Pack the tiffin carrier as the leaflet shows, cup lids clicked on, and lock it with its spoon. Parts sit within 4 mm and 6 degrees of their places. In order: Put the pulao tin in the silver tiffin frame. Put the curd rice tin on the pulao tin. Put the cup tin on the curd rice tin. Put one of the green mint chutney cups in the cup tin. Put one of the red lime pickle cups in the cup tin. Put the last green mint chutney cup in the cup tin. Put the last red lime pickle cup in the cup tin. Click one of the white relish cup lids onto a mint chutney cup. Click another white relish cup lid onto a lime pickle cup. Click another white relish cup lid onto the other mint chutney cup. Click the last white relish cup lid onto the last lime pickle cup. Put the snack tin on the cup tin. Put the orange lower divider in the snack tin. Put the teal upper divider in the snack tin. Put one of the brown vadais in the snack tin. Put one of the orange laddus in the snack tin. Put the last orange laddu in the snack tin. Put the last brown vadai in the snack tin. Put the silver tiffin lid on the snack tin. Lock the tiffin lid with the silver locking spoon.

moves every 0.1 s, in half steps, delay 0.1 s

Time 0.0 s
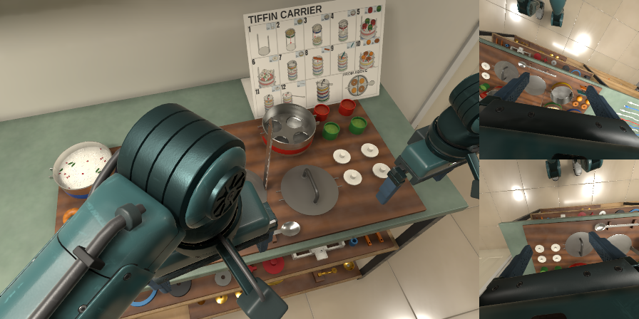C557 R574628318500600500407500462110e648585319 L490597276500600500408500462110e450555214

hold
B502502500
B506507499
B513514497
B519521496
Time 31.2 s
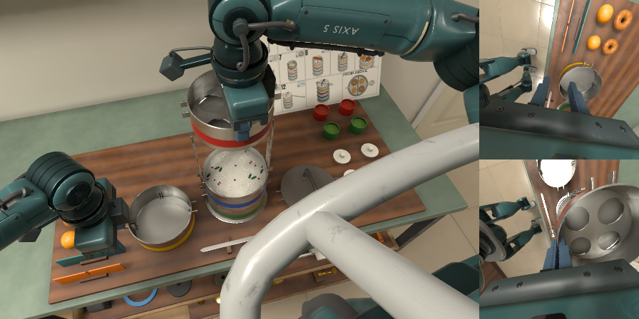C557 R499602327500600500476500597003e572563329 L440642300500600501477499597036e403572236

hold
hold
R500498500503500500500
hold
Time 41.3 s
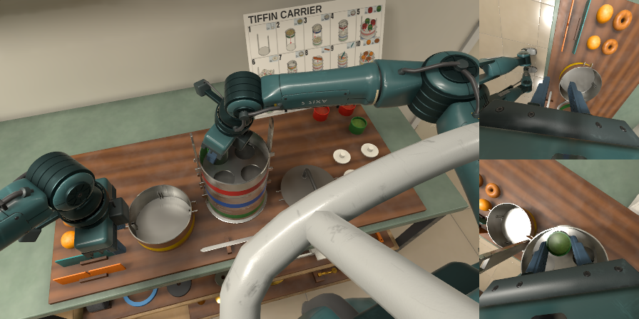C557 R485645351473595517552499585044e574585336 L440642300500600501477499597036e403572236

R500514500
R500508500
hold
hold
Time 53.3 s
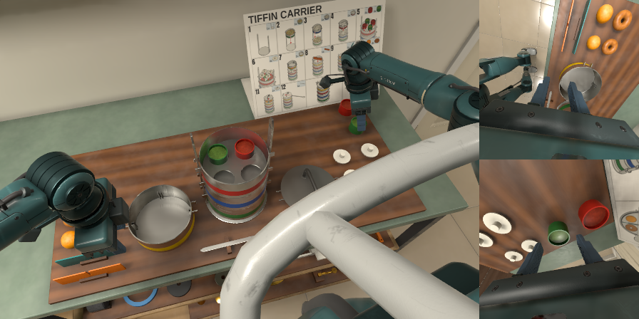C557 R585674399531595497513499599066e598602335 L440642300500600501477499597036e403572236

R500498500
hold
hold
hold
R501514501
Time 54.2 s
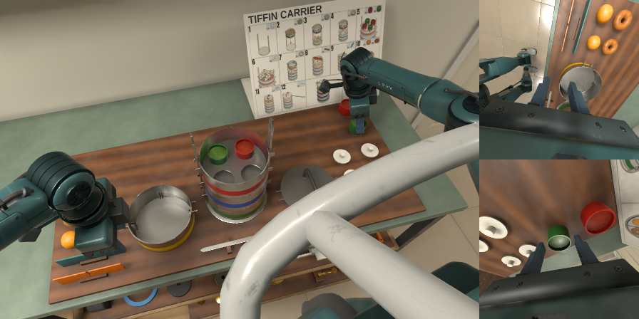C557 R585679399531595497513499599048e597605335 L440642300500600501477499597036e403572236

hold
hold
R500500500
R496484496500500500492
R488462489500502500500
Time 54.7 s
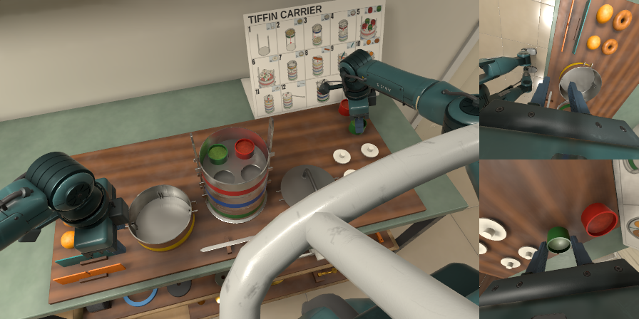C557 R585680399531595497513499599044e597605335 L440642300500600501477499597036e403572236

R473442473500504500500
R457434452500508500500e530450497
R442434436499510499500e527452495
R435438426497510500500
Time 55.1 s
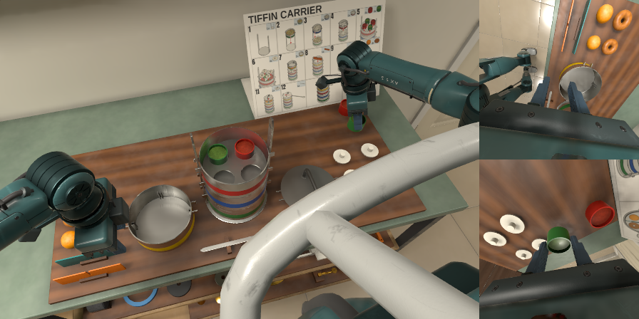C557 R578667392531595496517498599044e603595334 L440642300500600501477499597036e403572236

R430444422497512500500
R429444421500512500500
R429446421500512500500
R426446421497512500500
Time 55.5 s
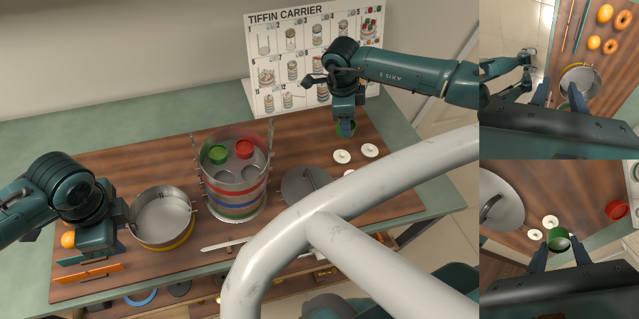C557 R563655375530595494525498597044e605590334 L440642300500600501477499597036e403572236

R425448422497512500500
R423448421500512500500
R426448421500512500500
R425448419497512500500e453458503
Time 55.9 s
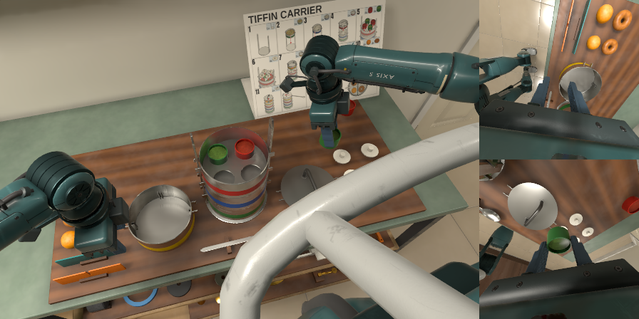C557 R547644358529595491533499594044e599585335 L440642300500600501477499597036e403572236

R423448421497512500500e445448501
R421450424500512500500e443458499
R418456427500512500500e436470498
R414462434499512501500e426476497
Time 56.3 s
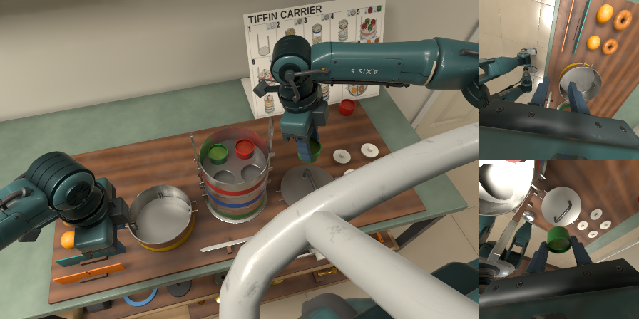C557 R530633342528595488541499591044e586576335 L440642300500600501477499597036e403572236

R410474453499512501500
R408488475499510501500
R424504506500508500500
R440512526500508500500
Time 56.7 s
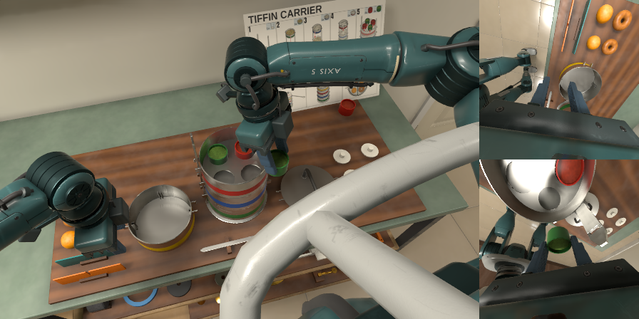C557 R512629333527595485549500587044e569575333 L440642300500600501477499597036e403572236

R462514533
R478512526
R492506514501502501500
hold
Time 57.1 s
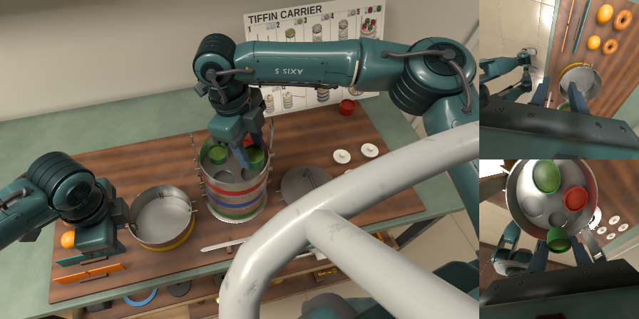C557 R504631339527595484551500586044e562577332 L440642300500600501477499597036e403572236

hold
hold
hold
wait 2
R500514500
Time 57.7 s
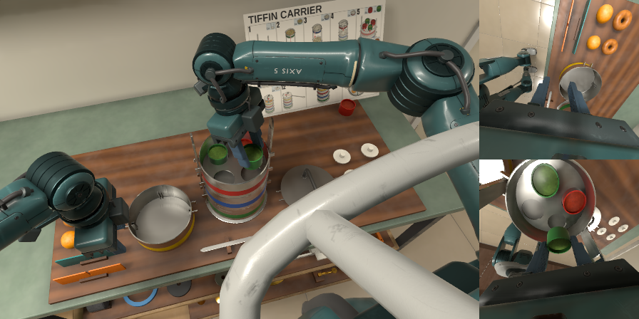C557 R504631339526595485552499585044e562577332 L440642300500600501477499597036e403572236

R503528500
R503540500
R500542500
R499540499
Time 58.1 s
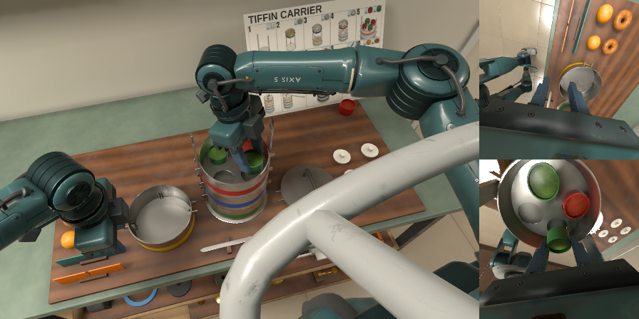C557 R504639339526595485552500585044e563581333 L440642300500600501477499597036e403572236

R499534499
R500528500
R500522500
R500518500
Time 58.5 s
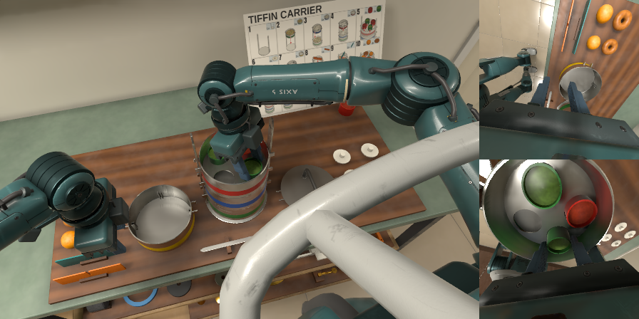C557 R504645339526595485552500585044e562584334 L440642300500600501477499597036e403572236

R500514500
R500508500
hold
hold
R500502500499500499510
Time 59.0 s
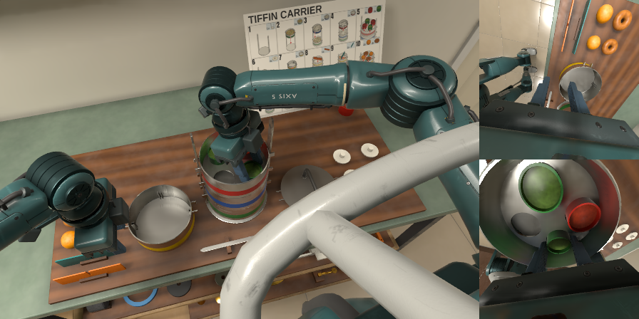C557 R504647339526595485552499585044e562585334 L440642300500600501477499597036e403572236

R500502500499500499508
R500502500500500500500
hold
R500490500
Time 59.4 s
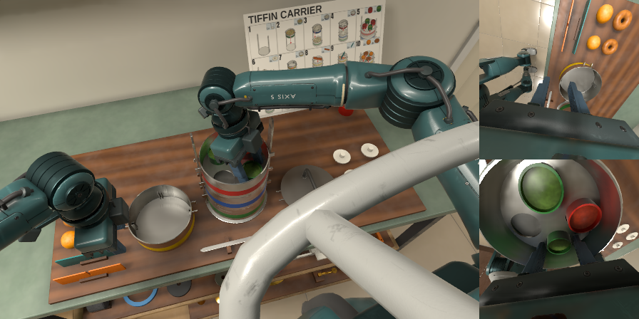C557 R504647339527595484552500585052e562585334 L440642300500600501477499597036e403572236

R500472500
R500454500
R499444501
R494444516503502503500
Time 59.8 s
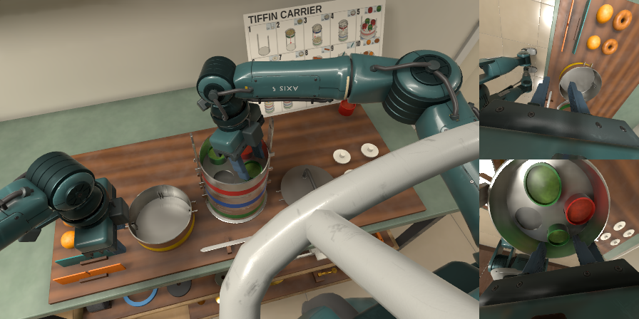C557 R504639339526595484552500585052e562581333 L440642300500600501477499597036e403572236

R485450540505506507500
R493466567505512510500
R520486587508516512500
R551504596512520514514
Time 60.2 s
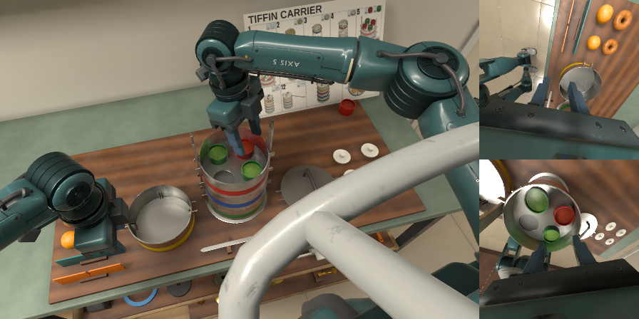C557 R504631352519597487559500581052e564578333 L440642300500600501477499597036e403572236

R572516593513520515500
R583526587513518515500
R585538579512518514500
R586546572513518512500e584516504
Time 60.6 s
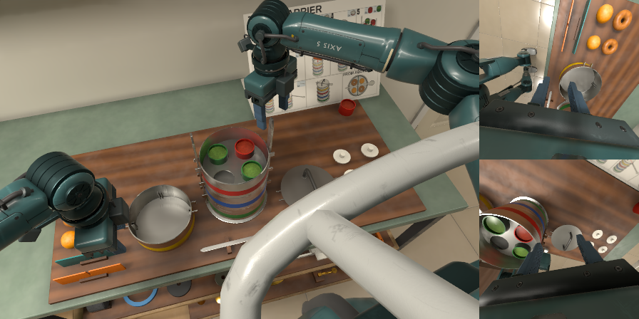C557 R521636371507600494570500572066e581581336 L440642300500600501477499597036e403572236

R588552570513518512500
R586554569513518512500
R588558567515518511500
R588558567516516509500
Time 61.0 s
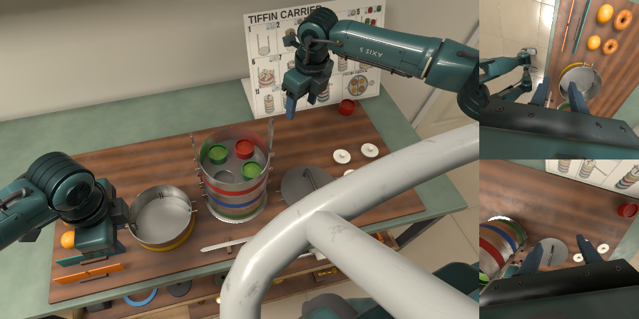C557 R540648386498600503579500562066e597587335 L440642300500600501477499597036e403572236

R588556567514516508500
R588556567513518509500
R586556569515518511500
R586556569516518509500
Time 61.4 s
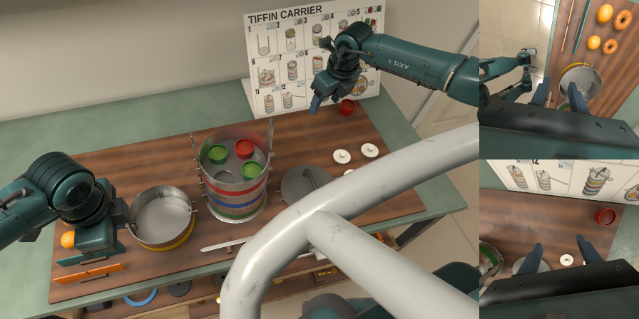C557 R559661401492599514586500551066e607594333 L440642300500600501477499597036e403572236

R582552565516516506500
R576548559516514506500
R564540551513512507500
R548530539509510505500
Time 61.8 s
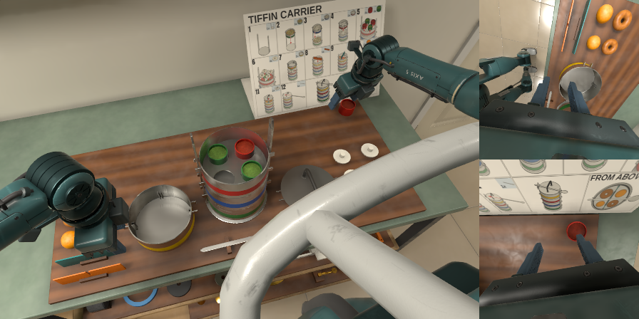C557 R575671413489596526591499541066e609601332 L440642300500600501477499597036e403572236

R532522527506508503500
R516512515504504501500
R506504505
R501500501
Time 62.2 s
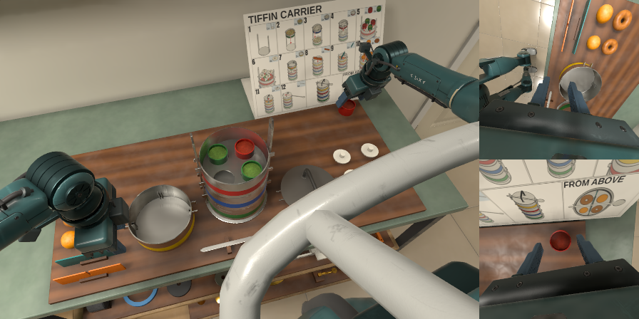C557 R580674417488595529592500538066e609604332 L440642300500600501477499597036e403572236

hold
hold
R500500500
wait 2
R500514500
R500530500500500500491
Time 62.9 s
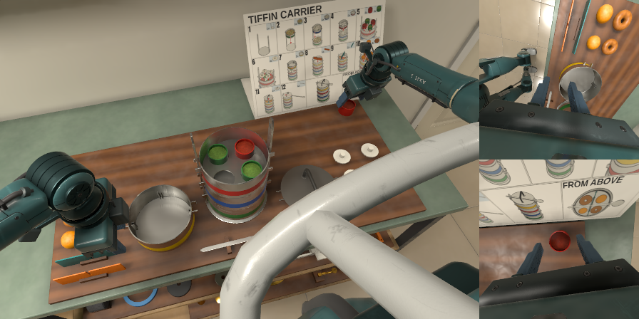C557 R580675417489595529592499538066e608604332 L440642300500600501477499597036e403572236

R500534500
R500524500500500500475
R500512500
hold
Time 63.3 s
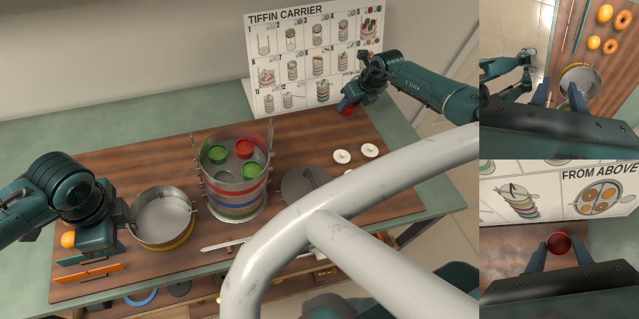C557 R580680417489595529592499538044e607607332 L440642300500600501477499597036e403572236

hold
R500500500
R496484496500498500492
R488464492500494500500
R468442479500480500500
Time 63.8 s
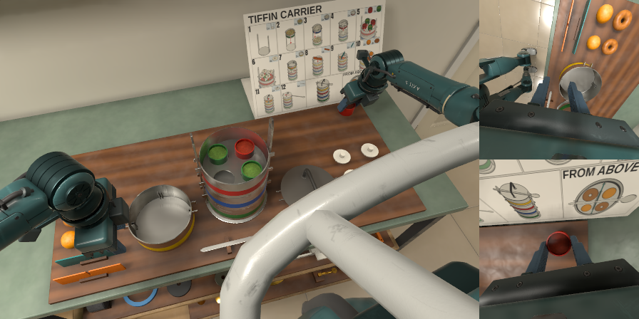C557 R580678417488595529592499539044e608605332 L440642300500600501477499597036e403572236

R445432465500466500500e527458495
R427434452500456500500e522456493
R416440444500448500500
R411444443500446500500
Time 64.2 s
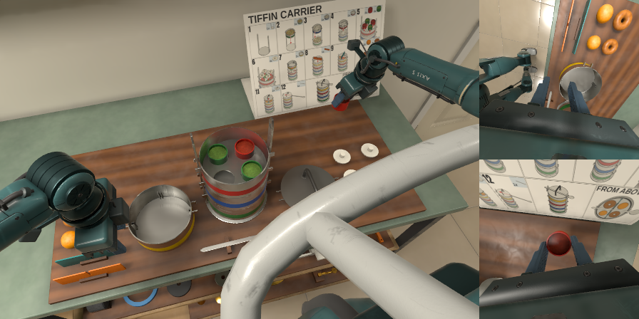C557 R567664408481595525578499562045e613596331 L440642300500600501477499597036e403571236

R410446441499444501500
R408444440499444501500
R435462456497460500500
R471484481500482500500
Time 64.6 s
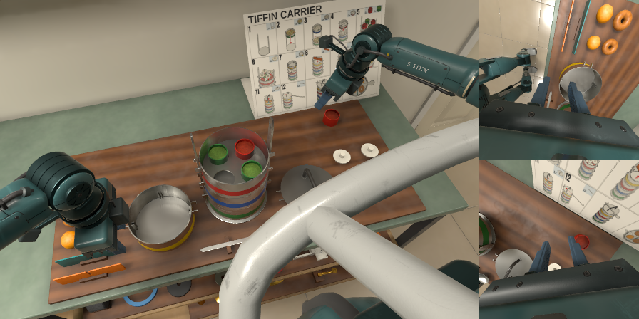C557 R548653396473595516547499588036e611593332 L440642300500600501477499597036e403571236

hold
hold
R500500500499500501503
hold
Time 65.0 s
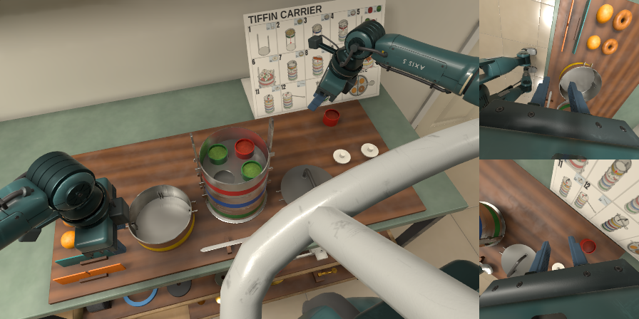C557 R546652395472595515544499590037e611593332 L440642300500600501477499597036e403571236

hold
R512512508500506500527
R525528515500514500500
R541546524500522500500
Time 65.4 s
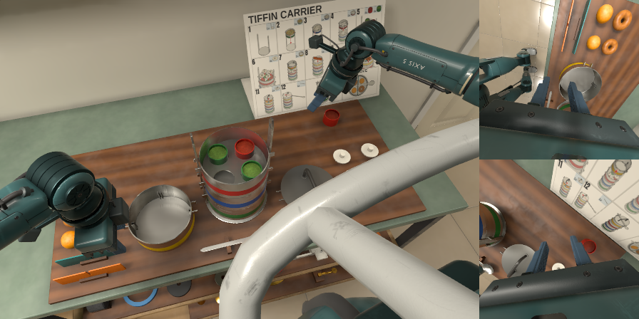C557 R548653396473595515546499589052e612594332 L440642300500600501477499597036e403571236

R551556531500526500500
R557560533500530500500
R554558533500530500500
R545550528500524500500
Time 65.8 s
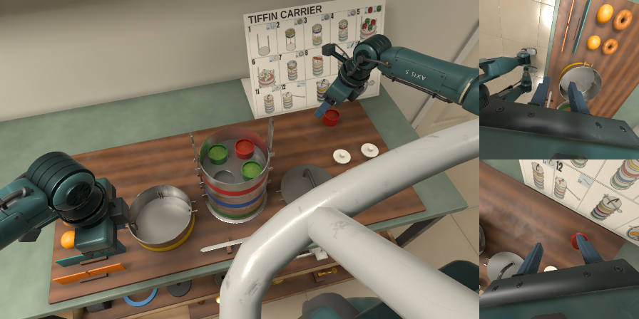C557 R559665402476595520563500577066e613599331 L440642300500600501477499597036e403571236

R535540521501520499500
R527528514501514499500
R517518511500510500500
R509510505
